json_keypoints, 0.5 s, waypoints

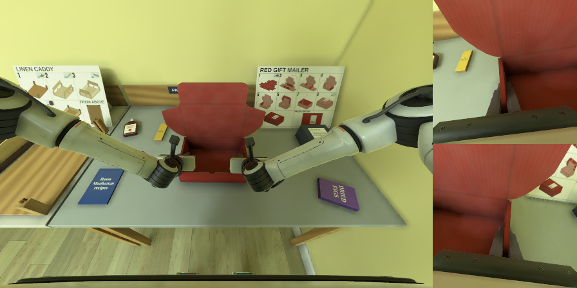R 528 -115 26, 75 -2 -66, -3 -100 1, 9. L 540 135 23, 75 -2 -66, -2 -100 1, 10. Base. Head 0 48. Camera 147 0 529, 67 0 -74, 0 -100 0
{"right": {"points": [438.1, -112.3, 105.1, 528.8, -100.6, 26.1, 528.1, -129.7, 26.3]}, "left": {"points": [449.5, 137.3, 102.6, 539.2, 119.7, 23.5, 540.0, 149.5, 23.4]}, "base": [0.0, 0.0, 0.000], "head": [0.000, 0.838]}

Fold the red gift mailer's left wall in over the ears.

{"right": {"points": [437.3, -112.1, 103.7, 529.7, -104.2, 26.8, 529.3, -124.2, 26.9]}, "left": {"points": [445.0, 135.8, 81.6, 540.0, 115.7, 7.7, 540.7, 160.3, 10.0]}, "base": [-0.1, -0.1, 0.000], "head": [-0.002, 0.837]}
